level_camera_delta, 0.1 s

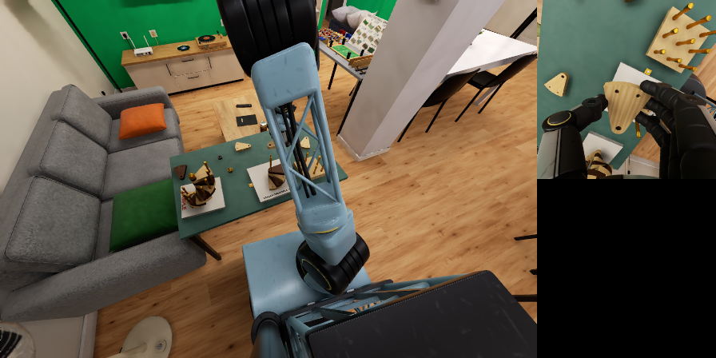R 57 652 684, 0 100 2, 70 2 -71, 60, tips 0 -42 175, 30 31 178, 0 41 178, -30 26 177. Base. Camera 1639, 0 83 56, 100 0 0

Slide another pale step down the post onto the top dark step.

R502487454498498499485t500525493i500490498m500476495r500492498 B500500500
